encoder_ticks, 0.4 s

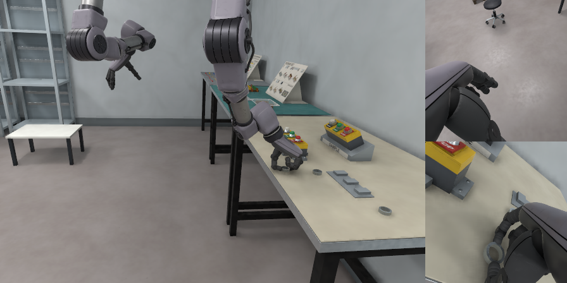R joints -36 6 78 -49 -41 110, 139 -398 798, 0 0 -100, 38 -93 0, 13, tips 15 26 108, 22 64 109, 5 44 69, -11 40 61, -27 38 55. L joints -27 -4 126 -30 -96 123, 251 345 1023, 40 -8 -92, 49 -82 28, 96, tips 15 12 123, 26 -105 124, 5 -106 125, -16 -106 122, -40 -102 103. Torso joints 679. Base. Camera -776 -497 1211, 87 36 -34, 39 -92 4
1638,2122,2936,1488,1587,3304,13,15,26,108,22,64,109,5,44,69,-11,40,61,-27,38,55,1739,2000,3483,1712,958,3446,96,15,12,123,26,-105,124,5,-106,125,-16,-106,122,-40,-102,103,679,0,0,2048

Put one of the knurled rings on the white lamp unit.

1617,2123,2993,1516,1565,3263,0,16,32,106,22,58,107,5,44,65,-11,41,57,-27,39,53,1740,2000,3483,1712,958,3446,96,15,12,123,26,-105,124,5,-106,125,-16,-106,122,-40,-102,103,679,0,0,2048
